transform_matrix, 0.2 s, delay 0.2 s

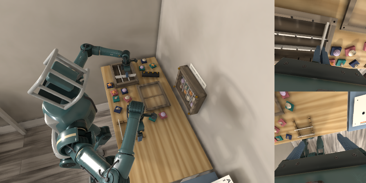R 358 -213 321, 0 0 -100, 0 -100 0, 110. L 449 406 87, -3 -10 -99, -9 -99 10, 4. Base. Camera 242 -619 1180, 17 60 -78, 96 -28 0
right matrix: 1.000 0.000 0.000 0.358 0.000 -1.000 0.001 -0.213 0.000 -0.001 -1.000 0.321; gripper: 0.110
left matrix: 0.996 -0.086 -0.031 0.449 -0.088 -0.991 -0.099 0.406 -0.022 0.102 -0.995 0.087; gripper: 0.004
base: 0.000 0.000 0.000

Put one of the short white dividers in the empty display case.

right matrix: 1.000 0.000 0.000 0.358 0.000 -1.000 0.000 -0.213 0.000 0.000 -1.000 0.321
left matrix: 1.000 0.002 -0.031 0.449 -0.001 -0.995 -0.100 0.435 -0.031 0.099 -0.995 0.075; gripper: 0.000
